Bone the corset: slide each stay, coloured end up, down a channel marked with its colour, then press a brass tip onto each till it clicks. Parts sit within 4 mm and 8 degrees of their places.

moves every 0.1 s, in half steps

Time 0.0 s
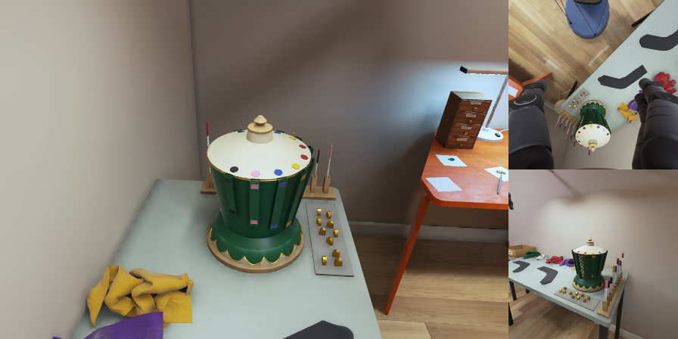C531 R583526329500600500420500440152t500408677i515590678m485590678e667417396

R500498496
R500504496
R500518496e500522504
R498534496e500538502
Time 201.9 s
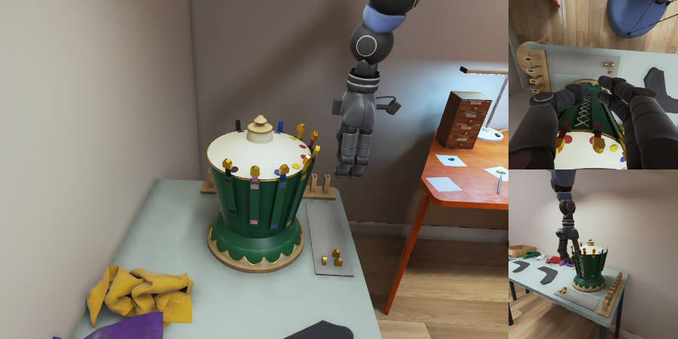C531 R552598414499600500487500401013t500482677i515517678m485517678e625469483

R504562466498588500500
R504564464500588500500
R502562466498588500500e464564504
R500562466498588500500e464562500
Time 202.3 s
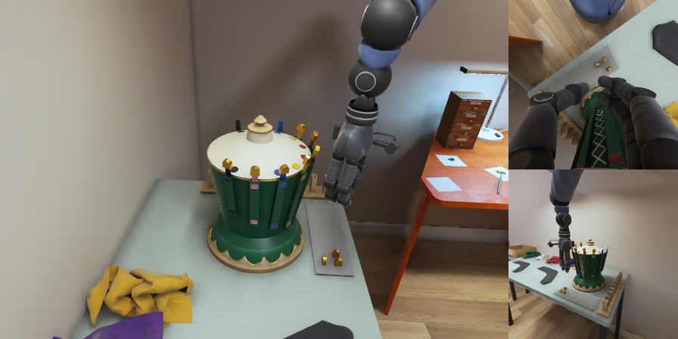C531 R553610408499600500436500423013t500482677i515517678m485517678e616481483

R500562468500588500500e464562500
R496566468500586500500e462566498
R492566468500582500500e460568494
R483564473500568500500e464568494
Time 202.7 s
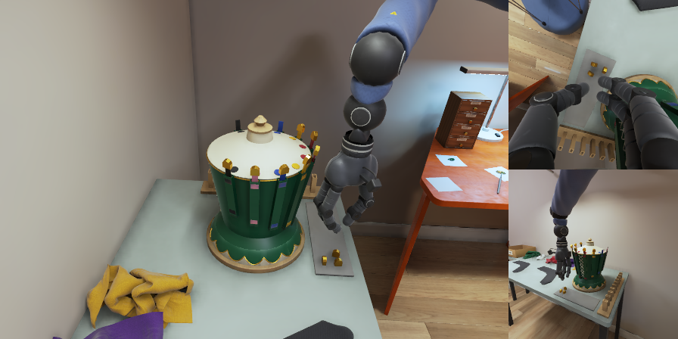C531 R552625401500600500403500474013t500482677i515517678m485517678e606494482

R475558481500550500500e470558495
R473552489500532500500e474548493
R476546491500518500500e480542495
R484536493e488532497
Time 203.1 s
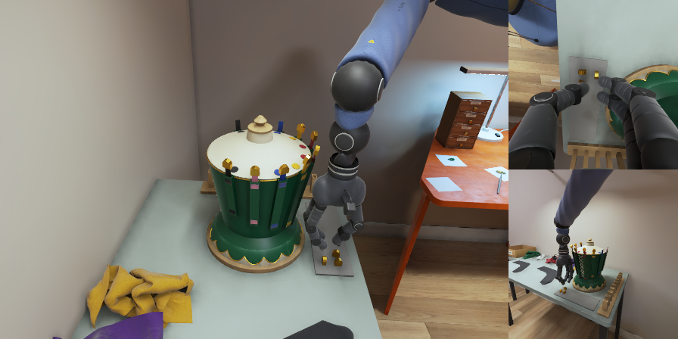C531 R546637399501600500400501501013t500482677i515517678m485517678e600504479

R492526496500502502500e494522498
R498514498
hold
R502498498
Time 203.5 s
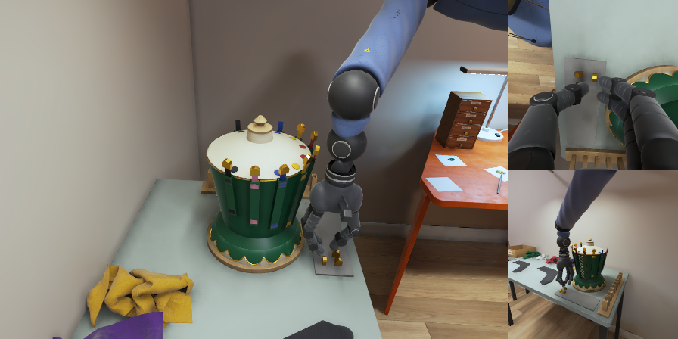C531 R546640399500600500400500502013t500482677i515517678m485517678e599507479

hold
hold
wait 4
R496510498500498500500
R494522498500494500500
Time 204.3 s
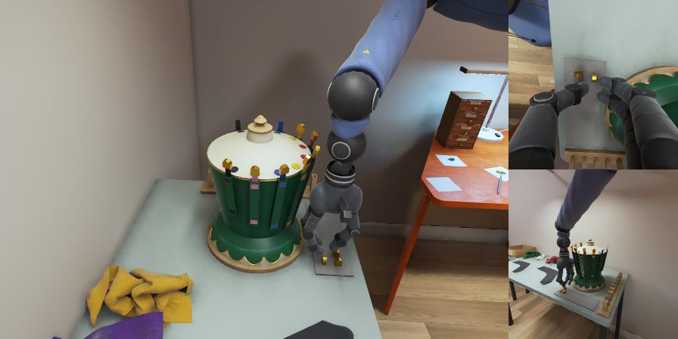C531 R545642399500600500400500501013t500482677i515517678m485517678e599507479

R494532498
R498530498
R500522496
R502514496
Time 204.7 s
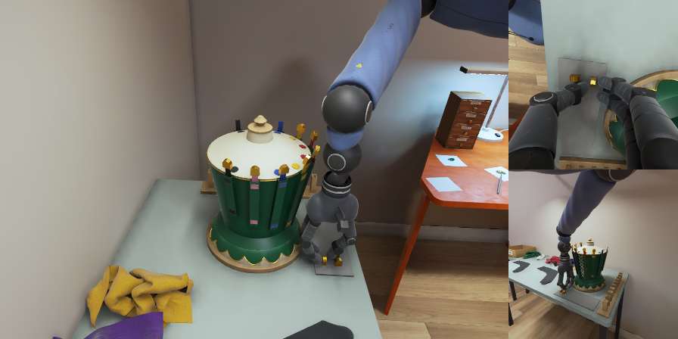C531 R545648399500600500400500499013t500482677i515517678m485517678e597512478

hold
hold
hold
Rt500505500i500495500m500495500
hold
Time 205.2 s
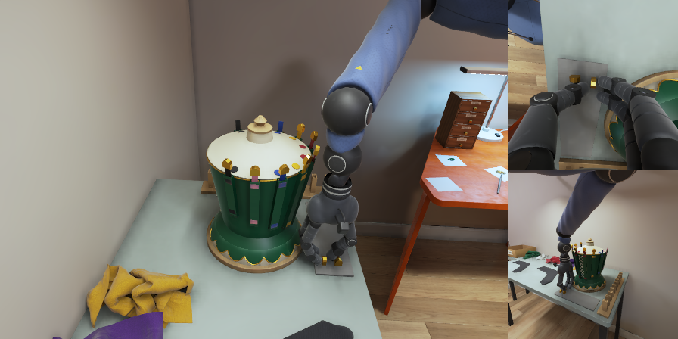C531 R545648399500600500400500499011t500483677i515517678m485517678e597513478

Rt500505500i500495500m500494500
Rt500505500i500495500m500494500
Rt500505500i500495500m500494500
Rt500506497i500495498m500495498
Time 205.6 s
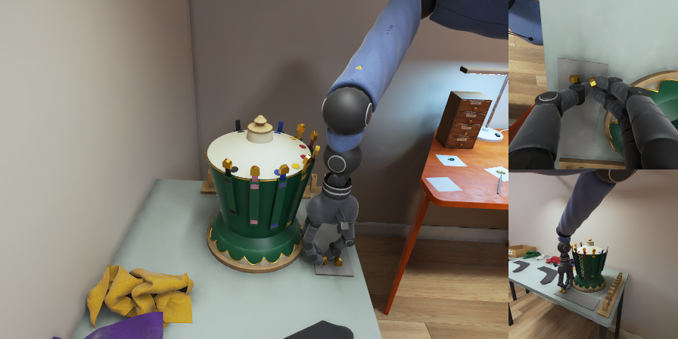C531 R545648399500600500400500499001t500488677i515512678m485510678e597513478

Rt500519489i500484492m500486492
Rt500531480i500474485m500477486
Rt500532479i500470483m500477487
Ri500469483
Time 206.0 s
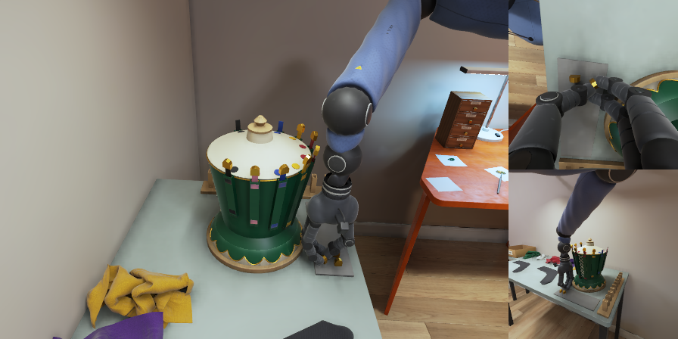C531 R545648399500600500400500499000t500493674i515512678m485501674e597513478

Rt500530481
hold
hold
R500482498
R500464498
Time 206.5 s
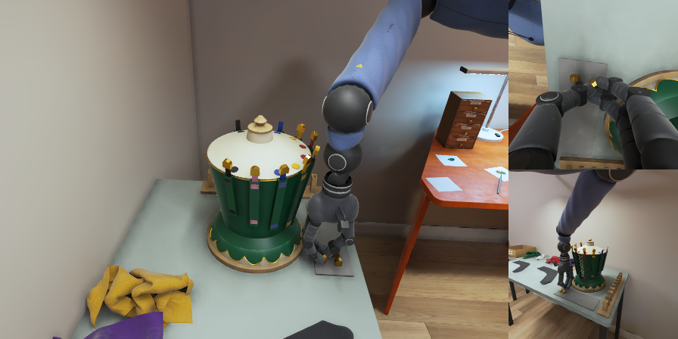C531 R545647399500600500400500499000t500493674i515512678m485501674e597512478

R504454496e510466504
R514450497e512462503
R528438497500498500500t500529482i500468482e525458511
R544428498498496500500e545458526
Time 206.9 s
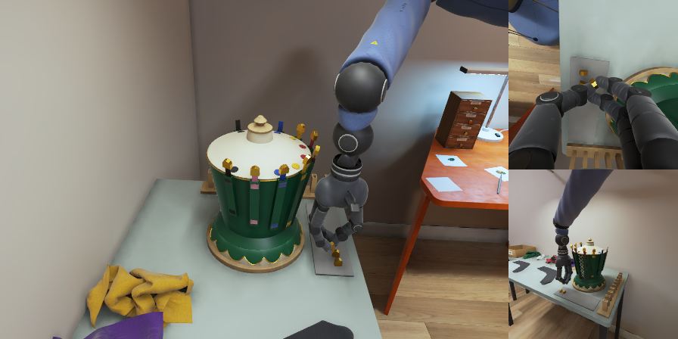C531 R548637398500600500400500499000t500493674i515512678m485501674e600504480

R550412510494494502500e568444535
R549404524492492504500
R536398544490488506500
R525396561490486506500
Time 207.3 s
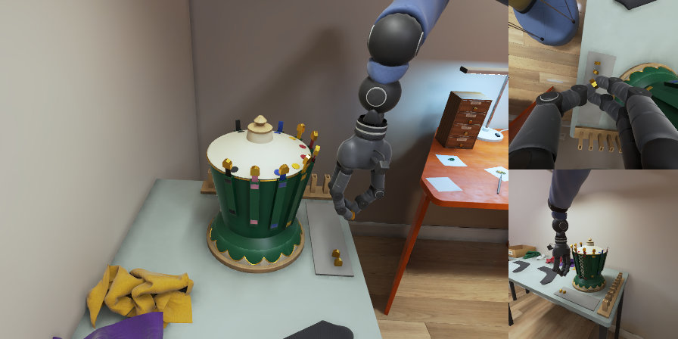C531 R557618404496600495400496493000t500493674i515512678m485500674e619492489

R512396575488484505500e636454551
R504400580488484505500e632460542
R492402584488484505500e621470534
R482406583490486508500e603480525
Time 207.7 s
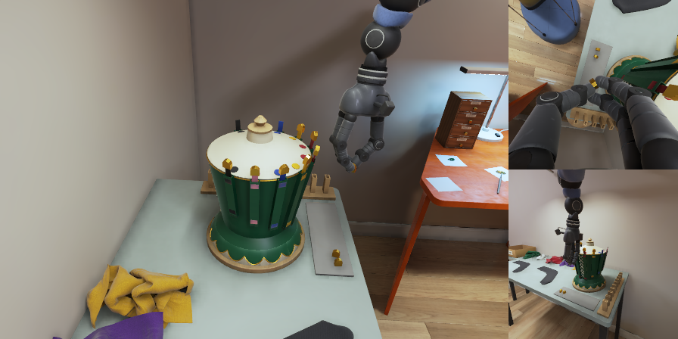C531 R558594422492598484402489481000t500493674i515512678m485500674e645483498

R466410584490486508500e581482516
R452418584490486508500e558488511
R436430581490486510500e528488501
R424436576490486510500t500528483i500467481
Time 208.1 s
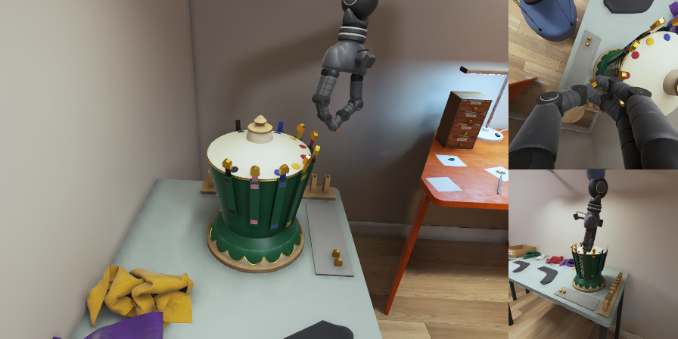C531 R547578440488596475406481472000t500493674i515512678m485500674e658479500

R414448572492486510500
R409458566492488510500e464498490
R411472560494490510500e455498488
R417484550498494508500e449498486
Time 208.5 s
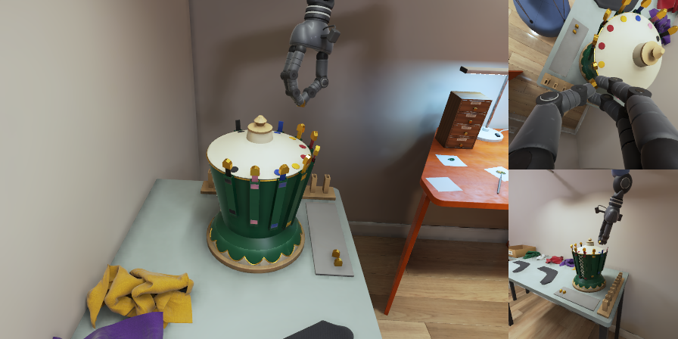C531 R528571454485593467410474466000t500493674i515512678m485500674e651478497

R436506533500498504500
R453522518500498502500
R476528507
R490522500
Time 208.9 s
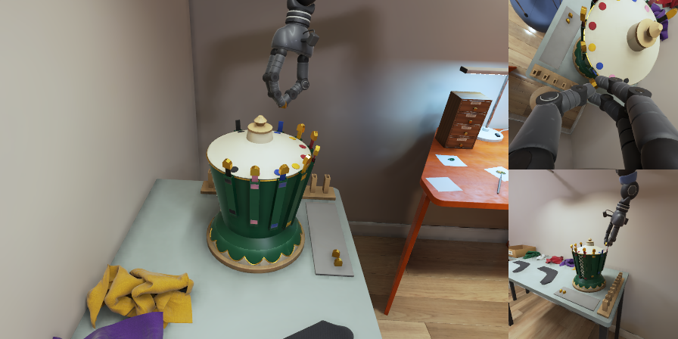C531 R519575458485593466411473464000t500493674i515512678m485500674e642480495

R500512494502502502500
hold
R500496496
hold
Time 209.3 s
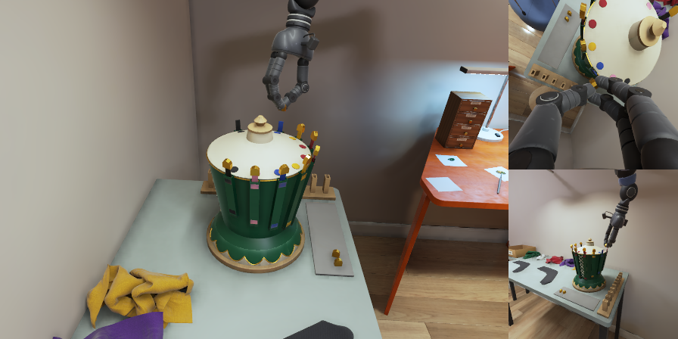C531 R519576458484593467411472465000t500493674i515512678m485500674e642481496

Ri500466480
hold
hold
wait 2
R501502484
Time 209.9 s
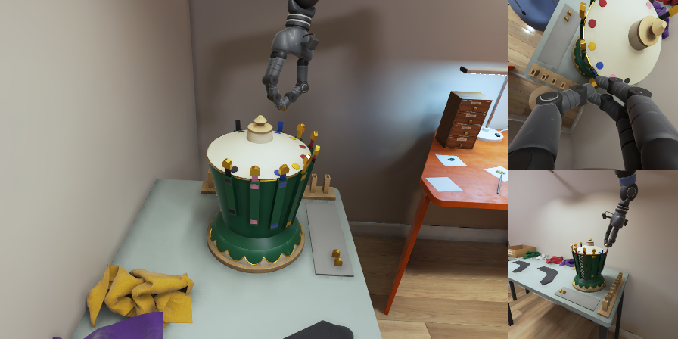C531 R519576458484593467411472465000t500493674i515512678m485500674e642481496

R501508474502498502500
R501514472
R499516478502500502500t500527484
R499514484
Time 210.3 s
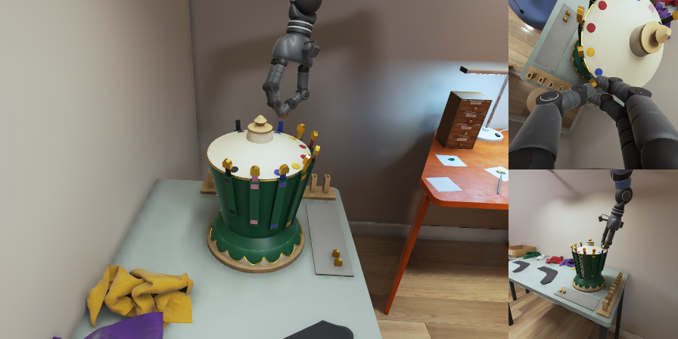C531 R519580453483593468411471464000t500493674i515512678m485500674e642483496

R498512492
R500510494
R500508494
R500506494
